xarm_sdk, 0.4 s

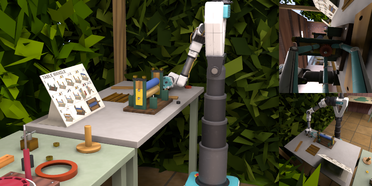R 395 -255 86, 9 100 0, -43 4 -90, 51, tips 0 -32 199, 27 16 199, -27 16 199. Base. Camera -250 2086 634, 31 -92 -24, -95 -31 -1
arm.set_servo_cartesian([394.8, -255.3, 86.2, -90.0, 25.9, -5.2])
arm.set_gripper_position(247)
arm.move_thumb(0.0, -31.9, 199.0)
arm.move_index(27.4, 16.0, 199.1)
arm.move_middle(-27.5, 16.0, 199.1)
base.move(0.0, 0.0, 0.0)

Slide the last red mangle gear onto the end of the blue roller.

arm.set_servo_cartesian([393.3, -267.9, 86.6, -90.0, 25.9, -5.2])
arm.set_gripper_position(274)
arm.move_thumb(0.0, -36.2, 199.0)
arm.move_index(31.1, 18.0, 199.1)
arm.move_middle(-31.3, 18.1, 199.1)
base.move(0.0, 0.1, 0.0)
